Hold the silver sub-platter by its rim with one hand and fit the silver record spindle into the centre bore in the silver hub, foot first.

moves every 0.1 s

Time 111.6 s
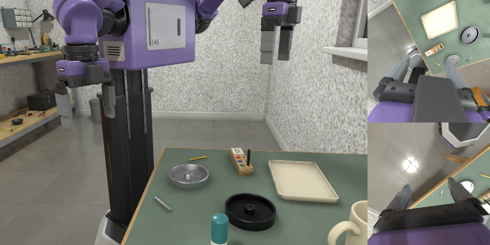C518 R449549397500600500563500577094e478435449 L557520428500600500436500423094e545452510

R500500500500500500484 L500500500500500500484
R503501498499490499500 L497503499499504499500
R508504496499475498470 L493509497497511497472
R516508492498461497500e477489487 L485518493496518496500
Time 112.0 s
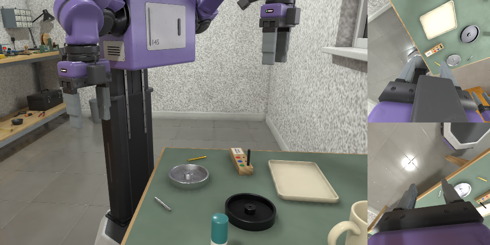C518 R450549396501600500553500585063e477434448 L556522427501600499432500426061e544452510

R524513488498452496485e473490480 L478527490495522495484
R530516485499449496500e479497476 L473533487494523495500
R533518482499448495484e485503474 L470537486493523495484
R534519482500448495500e490508472 L470538486493523496500
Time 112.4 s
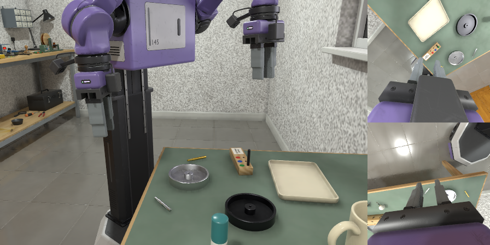C518 R457553392505600500509500600032e470432442 L549530424505600493419500442030e543452509

R534519482500448495500e496512472 L470539486492523496500
R534519483501447495500e502517474 L470539486492524497500e504515492
R533519483501447495500e508521475 L469539486492524497500e505518492
R533520483502448495500e515526478 L469539486492524497500e506521491
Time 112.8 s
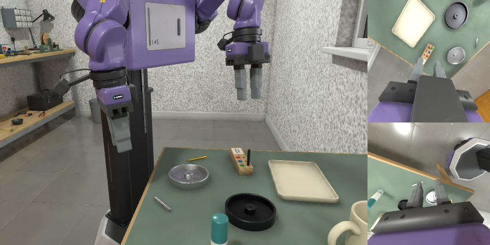C518 R469560386509599506449499586032e470437433 L539544419506598483406500467029e543456506

R534520482502448496500e521530481 L470539486492523498500e507524491
R533521482503448496500e527535485 L470540487492523498500e508527491
R533522483504447497500e530539488 L470540487491523499500
R532523484504447497500e533544492 L471540487491524500500
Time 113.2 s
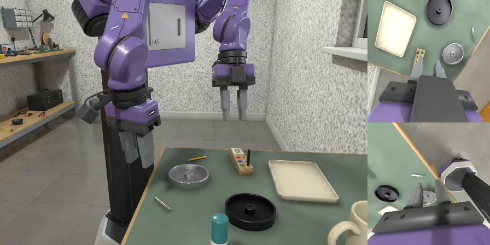C518 R479567381507599514411499546032e478447428 L530556415503596473400500491029e545464503

R532523484504447498500e533547495 L472541487491524500500e507535491
R531524484504448498500e532550498 L473541487491524501500e509539491
R531525485504448499500e530552500 L474542488491523501500e508542492
R528527486505448500500e526552501 L477541489492523502500
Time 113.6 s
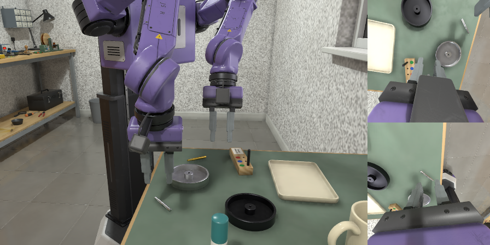C518 R488574376498598521400500493032e488462427 L521568411494594465401500516029e547475501

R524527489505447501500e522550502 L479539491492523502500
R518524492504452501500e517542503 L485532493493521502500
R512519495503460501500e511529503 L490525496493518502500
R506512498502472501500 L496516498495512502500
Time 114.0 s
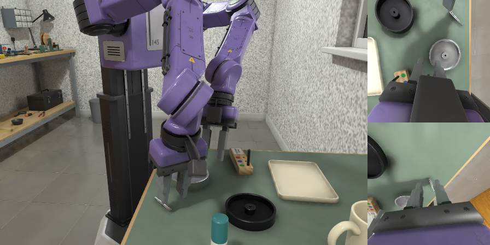C518 R494581373486597521416500446032e494475427 L517578409484591461407500537029e549487500

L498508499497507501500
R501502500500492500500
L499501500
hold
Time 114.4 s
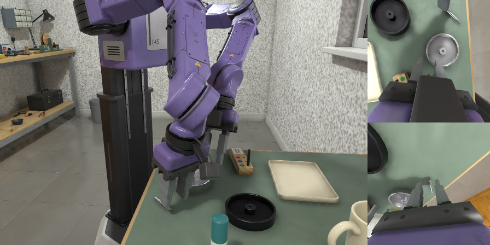C518 R494582373484597520422500438032e494477428 L516580408482590460409500541029e550490500

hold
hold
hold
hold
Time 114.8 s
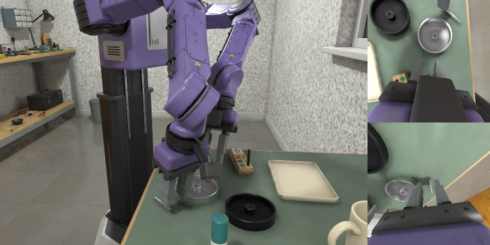C518 R494582373484597520422500438032e494477428 L516580408482590460409500541029e550490500

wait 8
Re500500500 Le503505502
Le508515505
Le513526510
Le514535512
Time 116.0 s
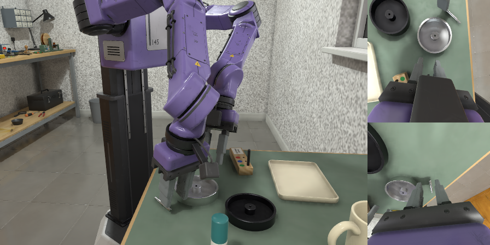C518 R494582373484597520422500438032e494477428 L516580408482590460409500541029e551493501

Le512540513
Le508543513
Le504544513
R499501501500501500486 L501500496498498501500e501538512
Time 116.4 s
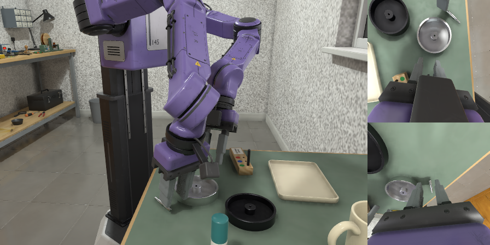C518 R494582373484597520422500438032e494477428 L516580408482590460409500542029e555506505

R497502503 L502499489494494502500e499528509
R494504506 L502497478490491504500
R491506510 L502497466488488504500
R490509512 L502499458487488504500
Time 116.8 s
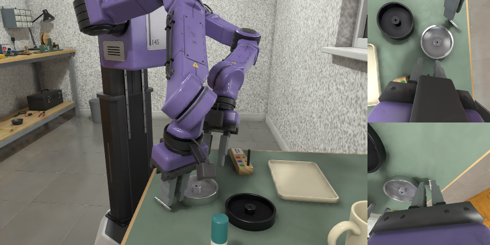C518 R493583375484597520421500439018e495477428 L517579403482586453406500535029e553513507

R489511513500501500500 L502504453486488504500
R490512512 L502510456486488504500
R491513510 L502516465485487503500
R494511507 L501518477488489503494
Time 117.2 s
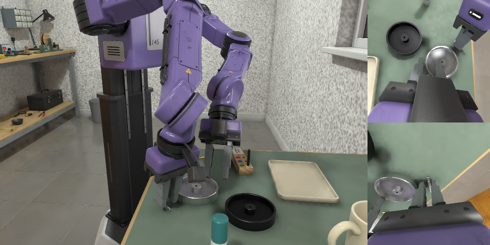C518 R490586378484597520421500439018e495477429 L517581391485579441403500524029e544516502

R496509505 L500516487491493502500
R498506503500501500500 L500511494
R499504501
hold
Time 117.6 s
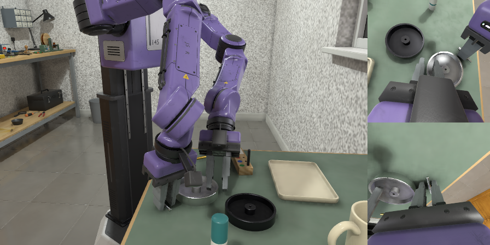C518 R489589379484597521420500439018e495478429 L518585387488573433401499517023e540518502

hold
hold
hold
R500500500500500500482 L500500500500500500476
hold
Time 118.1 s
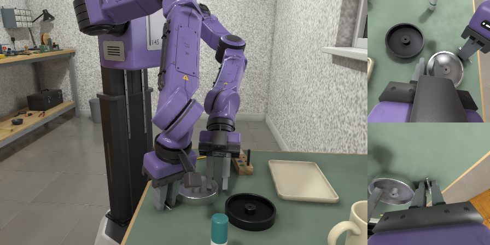C518 R489589379485597521420500440007e495478429 L518586387488573433401500517016e540518502

hold
hold
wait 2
Re496495496
Re490490489
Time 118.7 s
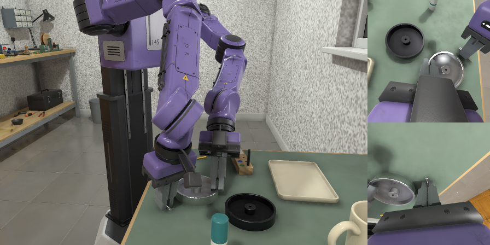C518 R489589379485597521420500440006e495478429 L518586387489573433401500516005e540518502

Re484484484
R500499501e481482482
R501496501495499496500e486477491
R502492501489499492500
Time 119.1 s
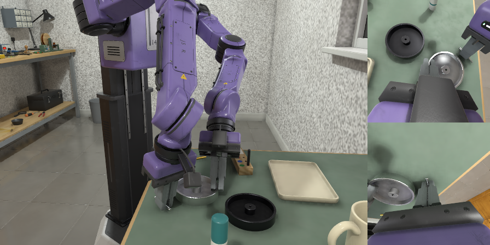C518 R489589379485597520420500440006e490473424 L518586387489573433401500516005e540518502

R505485503482499486500
R506479506476500482500
R508476508472500479500
R507476511470500478500
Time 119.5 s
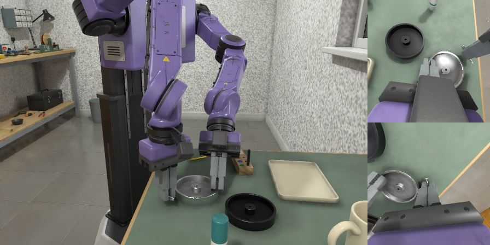C518 R490584380502600499421501439006e485458425 L518586387489573433401500517005e540518502

R508478514470499479500e386460450
R511479516471499480500e367489440 L499501500
R517480517471498479500e374520444
R522480516470498477500
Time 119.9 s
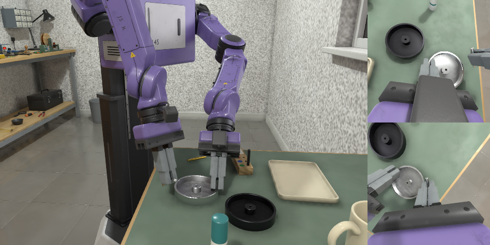C518 R492579385523593470421500438006e450450410 L518586387489573433401500516005e540518502

R525482515469498475500
R526485515468499474500
R525490513468499474500
R523495509468500474500e516563481
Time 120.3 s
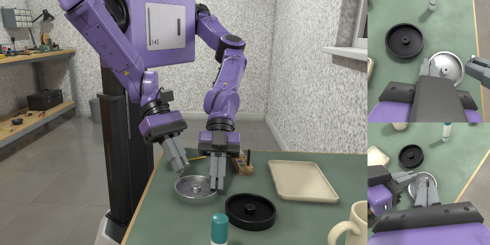C518 R499574390542574447422499437006e432467399 L518586387489573433401500517005e540518502

R520501504468499474500e546555488 Le498503501
R518505502469498474500e557555494
R514507502475497479500e550548499
R510507502483497486500e534534501
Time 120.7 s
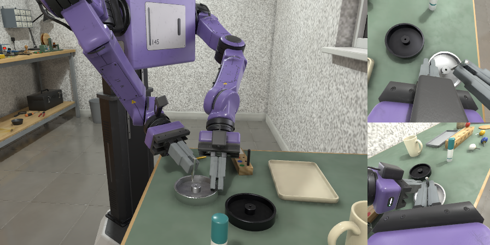C518 R506574391558535427422500437006e445483396 L518586387489573433401500517005e540519502

R505505502491498492500e522518502
R502503501e512509502
Re505504501
hold
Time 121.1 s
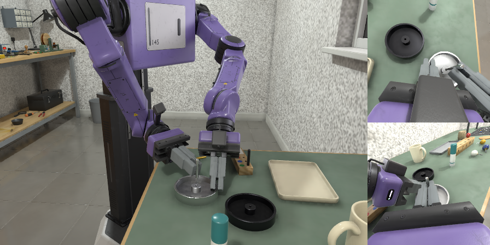C518 R507575391562525426423500436006e450488397 L518586387489573433401500517005e540519502

hold
hold
hold
R499501500501500501500
Re508495502
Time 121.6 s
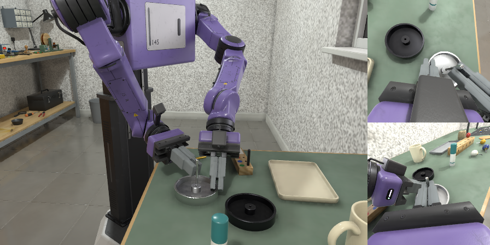C518 R507575391562526426423500436006e450488397 L518586387489573433401500516005e540519502

R499502500
R499502500501500501500e513493503
R500503500e512496503
R500503500e515496504
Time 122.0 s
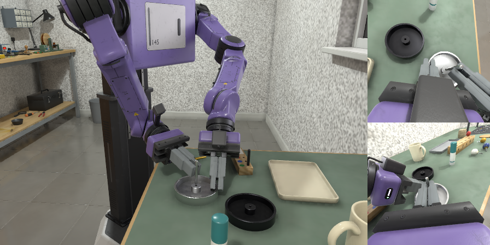C518 R507576391562527426423500436006e453487398 L518586387489573433401500516005e540519502

R500504500e514499504
R500504500e514499504
R500505500e514499504
R500505500e513500504
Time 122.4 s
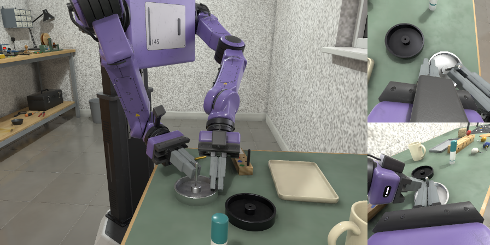C518 R506577391561527426423500436006e457486399 L518586387489573433401500516005e540519502

hold
R500503500
hold
hold
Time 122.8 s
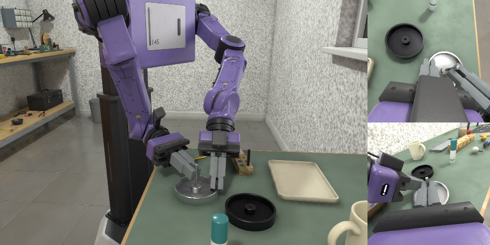C518 R506578391562527426423500436006e460487400 L518586387489573433401500517005e540519502

R500500500
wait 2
R500503500
R500505500e508503503
R500508500e512503504
R500509500e514504505
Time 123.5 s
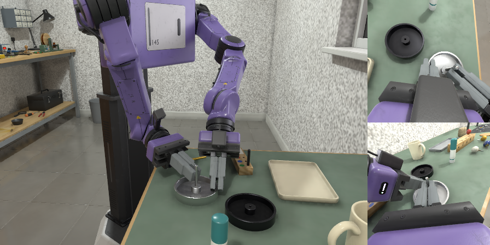C518 R506579391561527426423500436006e461487400 L518586387489573433401500516005e540519502

R500510500e515506506
R500510500e514506506
hold
hold
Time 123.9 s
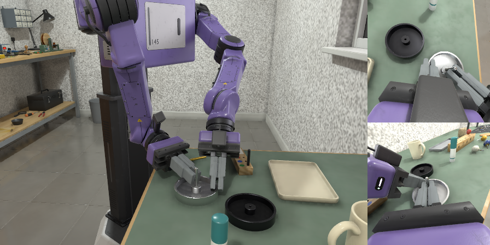C518 R506581391562525426423500436006e465489402 L518586387489573432401500516005e539519502

hold
R500507500502500502500
hold
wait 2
R500503500e506496503
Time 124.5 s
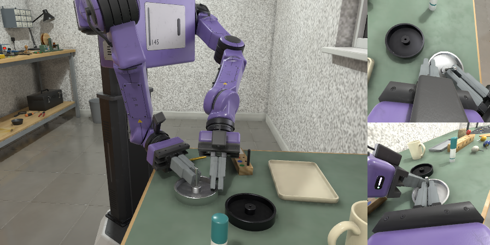C518 R507581391562525425423500436006e465489402 L518586387489573432401500516005e539519502

R500501500502500502510e508493504 L500501500500500500513
Re507492503
hold
R500498500501500500500
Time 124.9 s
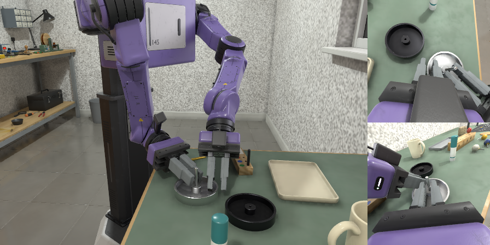C518 R507581391561527426423499436016e467488403 L518586387489573432401500516018e540519502

R499498501501500500504 L500499500
R497497503e503497502 L501496503
R494493508500500500513e504493502 L502491507500500500509
R487485516e507489504 L504481515
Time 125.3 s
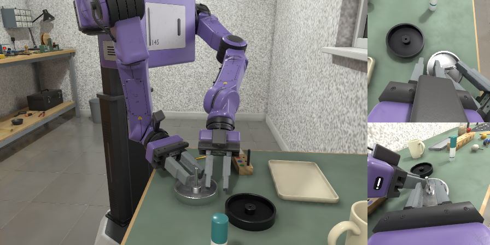C518 R505580392561528426423500436033e468487403 L518585388489573433401500516027e541519502

R481475524500500500514e501484502 L506471523500500500518
R475464531e491479498 L509460529
R473458534500500500513e479480494 L511454532500500500505
R476461530e476481492 L511458528
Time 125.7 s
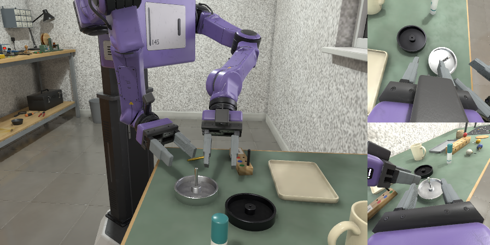C518 R498570401561528426423500436060e466481403 L520573396489573432401500516050e554514508

R482469523e478487493 L509467521
R490481513e487492496 L505480512
R495490506
hold
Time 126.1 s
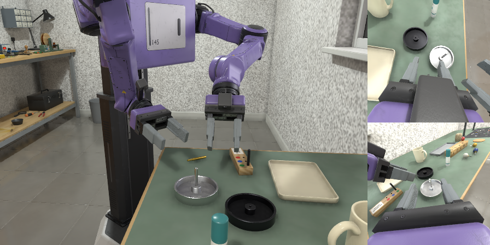C518 R495564405561528426423500436060e461477401 L522567400489573432401500516050e562510512

hold
hold
hold
hold
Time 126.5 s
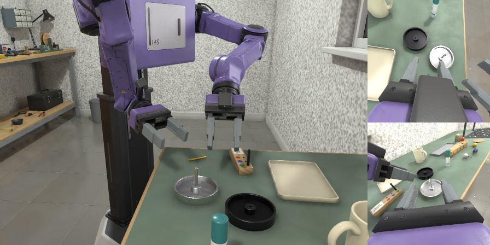C518 R494563406561528426423500436060e461477401 L522567400489573433401500516050e562510512

hold
hold
hold
hold
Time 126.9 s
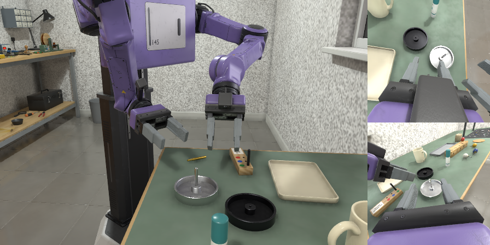C518 R494563406561528426423500436060e461477401 L522567400489573433401500516050e562510513

done
